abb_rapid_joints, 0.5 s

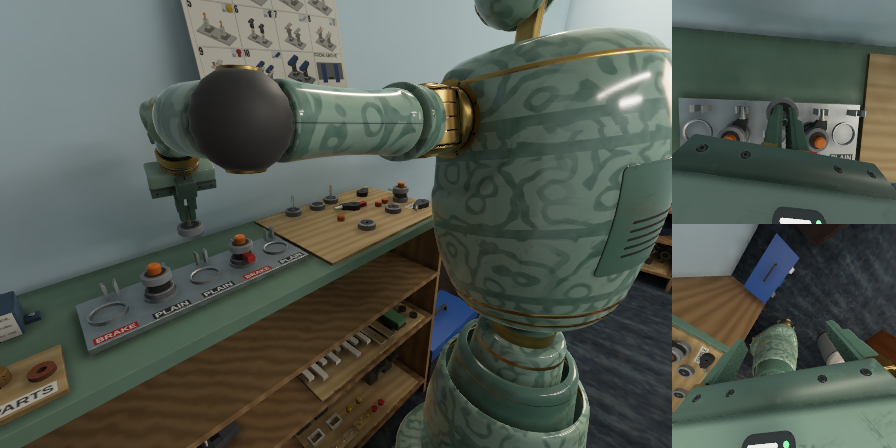R joints 137 79 -113 121 -119 119 -157, 410 -377 177, 0 0 -100, -38 -93 0, 110. L joints 88 113 -78 109 115 -73 22, 379 594 135, 41 3 -91, 8 -100 0, 7. Torso joints 233. Base. Camera -303 610 371, 81 -43 -40, -47 -88 -2
T_ROB_R: MoveAbsJ [137.2,79.2,-113.1,120.8,-119.0,118.6,-157.1], vmax, fine, tool0;
T_ROB_R: g_MoveTo 110.0;
T_ROB_L: MoveAbsJ [87.7,112.9,-78.1,109.0,114.6,-73.1,21.6], vmax, fine, tool0;
T_ROB_L: g_MoveTo 6.7;
Set_torso [232.8];
Set_base [0.0,0.0,0.0];

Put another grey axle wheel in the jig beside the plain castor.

T_ROB_R: MoveAbsJ [137.0,79.1,-113.1,120.8,-119.0,118.4,-156.9], vmax, fine, tool0;
T_ROB_L: MoveAbsJ [93.6,118.1,-84.6,91.3,125.3,-74.9,-4.1], vmax, fine, tool0;
T_ROB_L: g_MoveTo 0.0;
Set_torso [233.7];
